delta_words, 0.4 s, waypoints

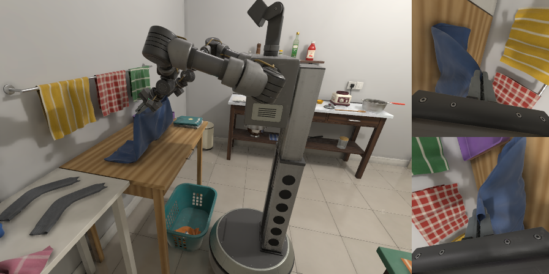R -259 317 1306, -73 66 18, 64 76 -15, 3. L -336 318 984, -73 66 17, -64 -75 15, 3. Base. Camera 714, 1 42 91, 100 -2 0

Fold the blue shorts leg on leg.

R right 41 down 44 near 9 tipnear 1 tipright 2 close 3 L right 41 down 43 near 10 tipnear 1 tipright 3 close 3 B500500500
